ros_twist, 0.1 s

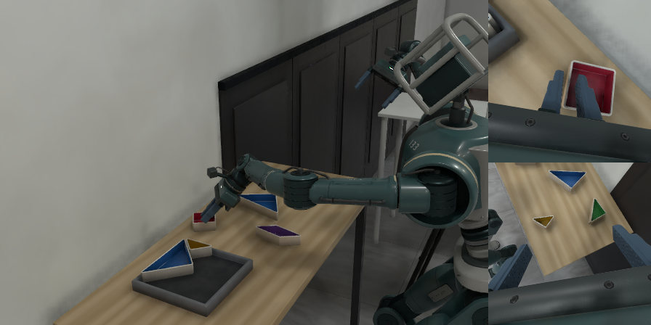R 316 -380 321, 51 54 -67, 86 -36 36, 110. L 699 142 53, 59 31 -75, 47 -88 0, 18. Base. Camera -2 1430 841, 37 -84 -39, -92 -39 -3

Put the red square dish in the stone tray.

right_twist: {linear: {x: 0.000, y: 0.000, z: 0.000}, angular: {x: 0.00, y: 0.00, z: 0.00}}
right_gripper: {position: 0.110}
left_twist: {linear: {x: 0.011, y: -0.001, z: -0.044}, angular: {x: 0.00, y: 0.00, z: 0.00}}
left_gripper: {position: 0.018}
cmd_vel: {linear: {x: 0.000, y: 0.000}, angular: {z: 0.00}}
